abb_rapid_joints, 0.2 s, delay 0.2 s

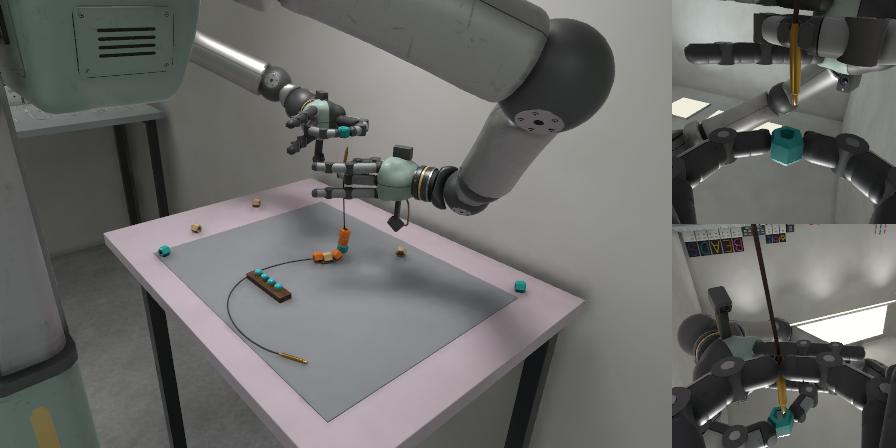R joints 63 44 -107 84 0 65 -41, 438 -36 195, -33 95 0, -95 -33 1, 0, tips 0 -12 129, 23 87 141, 0 5 130, -23 82 144. L joints 61 41 -93 93 -14 54 -41, 440 -37 259, -32 -95 0, 95 -32 0, 16, tips 0 19 129, 23 -98 133, 0 -15 131, -23 -98 133. Torso joints 890. Base. Camera -137 -668 487, 60 67 -43, 75 -66 2
T_ROB_R: MoveAbsJ [62.9,43.6,-107.4,84.1,-0.2,65.2,-40.7], vmax, fine, tool0;
T_ROB_R: g_MoveTo 0.0;
T_ROB_R: Set_thumb [0.0,-12.1,129.0];
T_ROB_R: Set_index [23.0,86.8,141.5];
T_ROB_R: Set_middle [0.0,5.2,130.3];
T_ROB_R: Set_ring [-23.0,81.5,143.9];
T_ROB_L: MoveAbsJ [60.5,41.3,-92.7,92.6,-13.5,54.0,-41.5], vmax, fine, tool0;
T_ROB_L: g_MoveTo 16.2;
T_ROB_L: Set_thumb [0.0,19.3,129.2];
T_ROB_L: Set_index [23.0,-97.9,133.2];
T_ROB_L: Set_middle [0.0,-14.6,131.4];
T_ROB_L: Set_ring [-23.0,-98.3,133.0];
Set_torso [889.5];
Set_base [0.0,0.0,0.0];

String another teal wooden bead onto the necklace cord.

T_ROB_R: Set_thumb [0.0,-7.4,126.3];
T_ROB_R: Set_index [23.0,89.0,140.0];
T_ROB_R: Set_middle [0.0,-2.3,125.8];
T_ROB_R: Set_ring [-23.0,81.8,143.7];
T_ROB_L: MoveAbsJ [59.9,40.2,-92.4,93.0,-13.2,52.5,-41.2], vmax, fine, tool0;
T_ROB_L: g_MoveTo 11.9;
T_ROB_L: Set_thumb [0.0,17.9,128.9];
T_ROB_L: Set_index [23.0,-97.0,133.6];
T_ROB_L: Set_middle [0.0,-11.6,130.0];
T_ROB_L: Set_ring [-23.0,-99.9,131.7];
Set_base [0.1,0.0,0.0];
